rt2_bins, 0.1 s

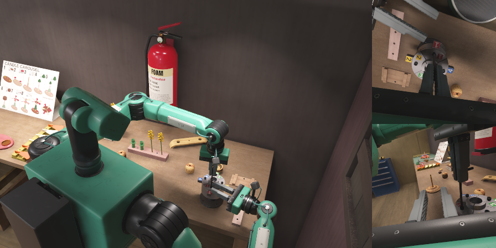R 437 -229 188, -2 100 0, 100 2 1, 24. L 495 -179 200, 1 0 -100, -36 93 -1, 4. Base. Camera -334 -578 1085, 68 44 -58, 56 -83 3

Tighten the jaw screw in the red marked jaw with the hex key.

0 128 128 128 128 128 128 200 128 128 128 128 128 139 255 128 128 128
